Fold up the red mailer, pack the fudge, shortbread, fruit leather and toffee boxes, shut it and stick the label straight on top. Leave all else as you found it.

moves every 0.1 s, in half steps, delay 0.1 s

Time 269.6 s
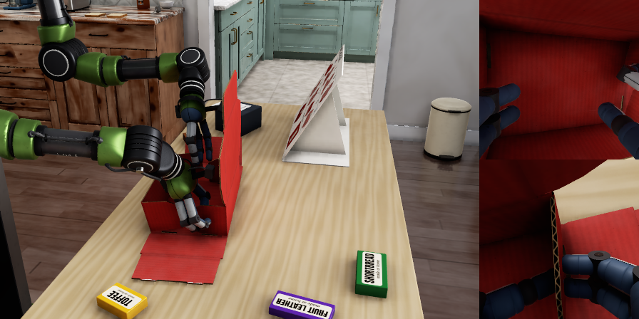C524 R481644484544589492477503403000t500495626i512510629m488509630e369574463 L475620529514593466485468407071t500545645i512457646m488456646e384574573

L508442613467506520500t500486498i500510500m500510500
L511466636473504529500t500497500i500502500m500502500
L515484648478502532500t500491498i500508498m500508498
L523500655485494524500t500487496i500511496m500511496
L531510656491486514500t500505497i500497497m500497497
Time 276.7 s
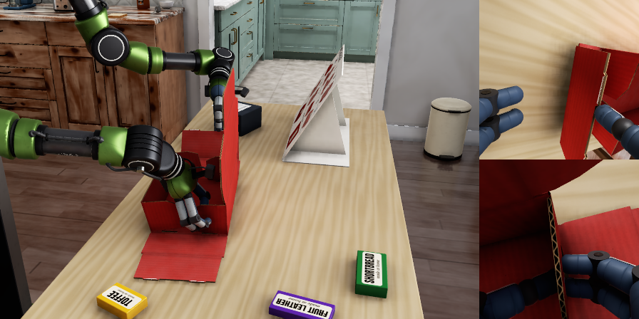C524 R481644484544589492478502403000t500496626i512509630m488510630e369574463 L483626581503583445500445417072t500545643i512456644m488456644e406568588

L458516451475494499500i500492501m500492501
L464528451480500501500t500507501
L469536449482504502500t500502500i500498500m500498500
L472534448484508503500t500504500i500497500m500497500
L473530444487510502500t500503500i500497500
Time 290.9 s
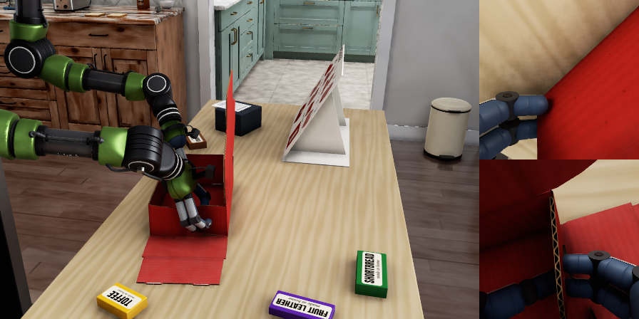C524 R481644484544590492478503403000t500496626i512510630m488510630e369574463 L455645543499598479562484423016t500516627i512483628m488483630e361572574

hold
hold
hold
hold
hold
Li500507500
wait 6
Rt500508495i500490495m500490495
Rt500502499i500497499m500497499 Lt500484489i500507501
Rt500499500i500501500m500501500
R494514500t500498500i500502500m500503500
Rt500497500i500504500m500504500
Rt500494500i500505500m500505500
Rt500483502i500513500m500514500
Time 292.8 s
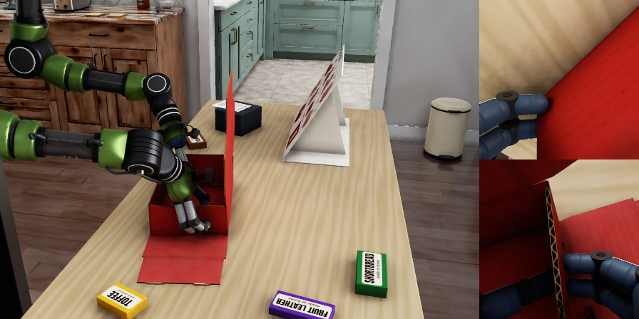C524 R481646484543590493478503403004t500492626i512513630m488513630e370574463 L455645543499598479562484423015t500514626i512482630m488483630e361572575

Rt500481503i500514500m500516500 Li500509498
Rm500517499
Rm500513499
Rt500497501m500509500
hold
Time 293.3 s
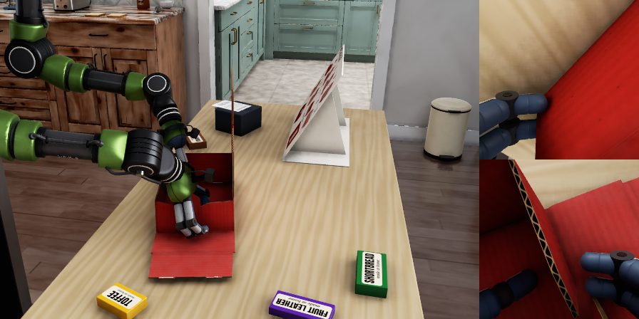C524 R481646484543590493478503403040t500473629i512527630m488532629e370574463 L455645543499598479562484423014t500514625i512482630m488483630e361572574

Rm500502500
Rt500499500m500499501
R493490502m500498501
R482464504m500497501
R468436506m500496501
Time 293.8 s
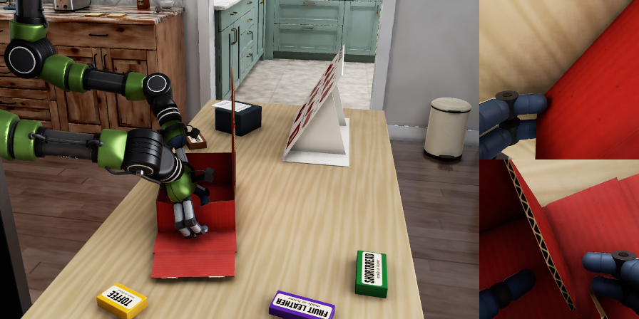C524 R480645484543590493478503403042t500472629i512527630m488534630e369574463 L455645543499598479562484423014t500513625i512482630m488483630e361572574

R463410508m500496500
R467394516503498499500m500496500 Lt500489493i500510497
R483382543505492498500m500497500
R502380573510486495500 Lt500490494i500513495m500510496
R516390603515476493500
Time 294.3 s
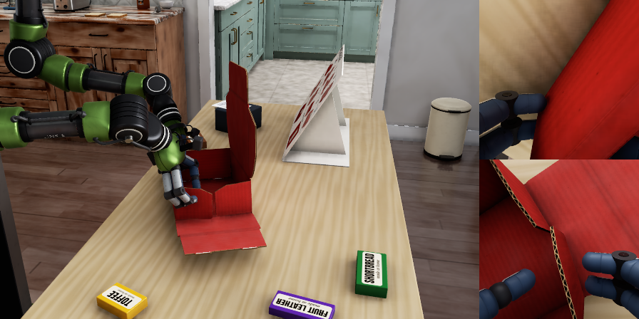C524 R475627488544590495480505402040t500471629i512527630m488529631e361573462 L455645543499598479562484424010t500510623i512481631m488485629e361572574

R526400622520470490500m500499500
R528402629526466488500 Lt500490495i500514494
R526398628527464489500m500498499
R521394626529464491500m500497499 Lt500492497i500515493m500508497
R524400617526466492500m500499500
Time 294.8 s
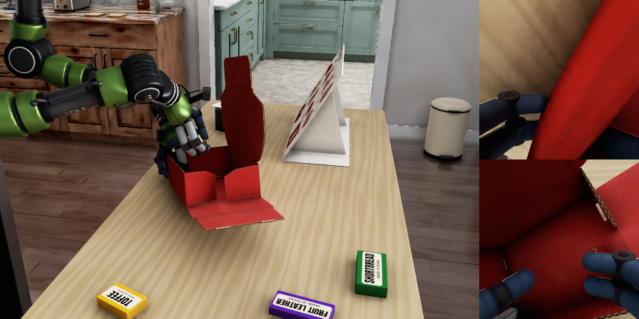C524 R480606512549586517501520402039t500471629i512527630m488528631e369574463 L455646543499598478562483424005t500508623i512483631m488488629e361572574

R546424591519476494500 Lt500490495i500515494
R571452557512484496500
R590476528
R598494510 L498502499498500499500t500490494i500516492m500508496
R604508501
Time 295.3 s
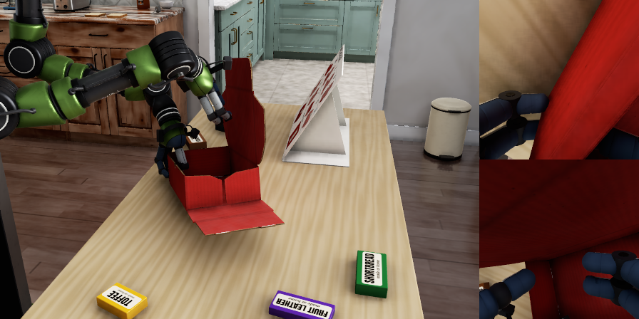C524 R494594527548581533515530406039t500471629i512527630m488527631e389572469 L455646543499598478562484424004t500508624i512483631m488489629e361572574

R606520495
R606532495
R601544496 L497502501
R595558496i500501501 Lt500489494i500516492m500505498
R586568497499500502500
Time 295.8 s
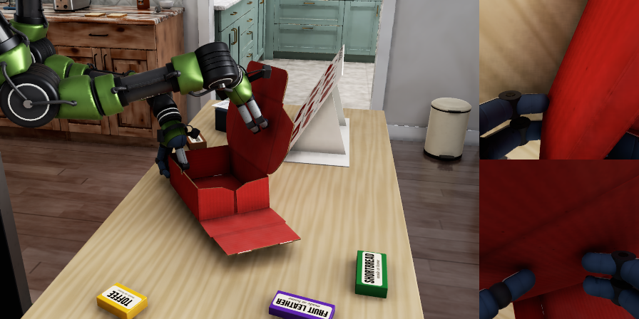C524 R513600527547581534515530406039t500471629i512527630m488527631e403567471 L455646543499598479563484424004t500509625i512484631m488492629e361572574

R575576497500500506500 Lt500487492i500517492
R564580499500500513500
R549580499500500517500
R534570499500500519500i500502502
R520548499i500503502
